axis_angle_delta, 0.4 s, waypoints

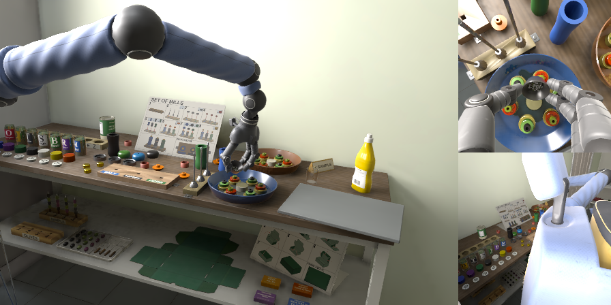R 80 -1001 89, 26 12 -96, 44 -90 0, 42, tips 0 -32 177, 15 32 178, -15 33 178. Base. Camera -1200 -716 577, 93 -19 -32, -18 -98 5

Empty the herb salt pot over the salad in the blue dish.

position: -1.1 -0.5 0.0; rotation: 0.43 -0.90 -0.01 18.2; gripper: 2.8; thumb: 0.0 0.4 -0.1; index: 0.0 -0.3 -0.1; middle: 0.0 -0.2 -0.1
base: 0.0 0.0 0.0
